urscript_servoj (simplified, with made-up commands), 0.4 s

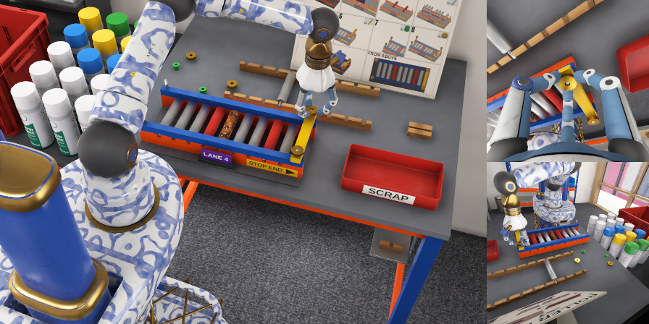R joints -5 61 -69 87 59 74 73, 491 -295 103, 0 1 -100, -81 -58 0, 24, tips 0 -21 146, 18 9 146, -17 9 146. Torso joints 538. Base. Camera -529 -518 1077, 61 25 -75, 36 -93 -1
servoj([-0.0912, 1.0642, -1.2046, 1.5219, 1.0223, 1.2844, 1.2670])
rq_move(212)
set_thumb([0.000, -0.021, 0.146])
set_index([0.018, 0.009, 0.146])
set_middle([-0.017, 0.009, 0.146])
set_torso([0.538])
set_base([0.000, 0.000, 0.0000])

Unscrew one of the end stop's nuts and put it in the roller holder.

servoj([-0.0394, 0.9719, -1.0655, 1.5227, 0.8933, 1.2005, 0.4155])
rq_move(238)
set_thumb([0.000, -0.012, 0.143])
set_index([0.008, 0.004, 0.142])
set_middle([-0.006, 0.004, 0.141])
